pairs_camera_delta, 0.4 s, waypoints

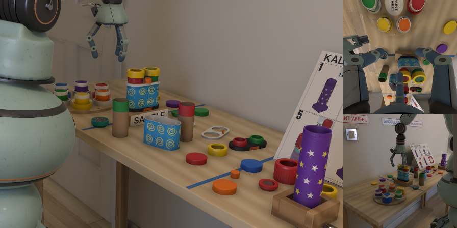R -179 -180 1408, -6 95 31, 98 -1 22, 77, tips 0 -46 146, 40 23 147, -40 23 146. Base. Camera 451, 6 -95 -30

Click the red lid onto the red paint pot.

position x=+88 y=+31 z=-114 rotation rx=-0.1 ry=-6.2 rz=-2.1 grip=+1 thumb thumb_x=+0 thumb_y=+0 thumb_z=+0 index index_x=+0 index_y=+0 index_z=+0 middle middle_x=+0 middle_y=+0 middle_z=+0 | base forward=+0 left=+0 turn_left=+0.0
